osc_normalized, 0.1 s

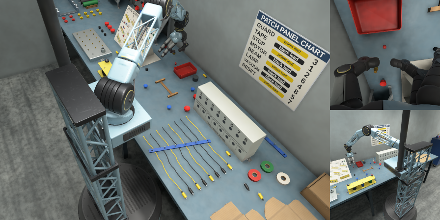R 778 461 117, 0 0 -100, -97 23 0, 26, tips 0 -25 158, 30 124 157, 0 23 160, -30 124 157. Base. Camera -230 -698 1228, 41 51 -76, 82 -58 6

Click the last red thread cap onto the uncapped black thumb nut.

[0.002, 0.000, -0.101, 0.000, 0.000, 0.000, 0.66, 0.000, 0.000, 0.000, 0.000, 0.000, 0.000, 0.000, 0.000, 0.000, 0.000, 0.000, 0.000, 0.000, 0.000, 0.000]
